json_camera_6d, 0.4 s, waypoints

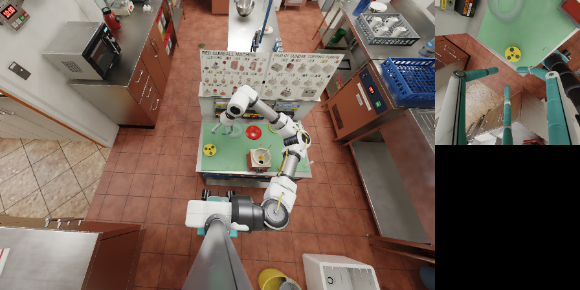R 8 -88 894, -28 30 91, 6 95 -29, 50, tips 0 -31 199, 27 16 200, -27 15 200. Base. Camera 2026, 0 -40 -92
{"arm": {"position": [0.008, -0.088, 0.894], "rotation": [0.958, 0.030, 0.286, 0.058, 0.954, -0.295], "gripper": 0.050, "thumb": [0.000, -0.031, 0.199], "index": [0.027, 0.016, 0.200], "middle": [-0.027, 0.015, 0.200]}, "base": [0.000, 0.000, 0.000]}

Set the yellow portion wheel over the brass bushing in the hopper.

{"arm": {"position": [-0.055, -0.058, 0.998], "rotation": [0.773, -0.579, 0.259, 0.634, 0.725, -0.271], "gripper": 0.049, "thumb": [0.000, -0.031, 0.200], "index": [0.027, 0.016, 0.200], "middle": [-0.027, 0.015, 0.200]}, "base": [0.000, 0.000, 0.000]}
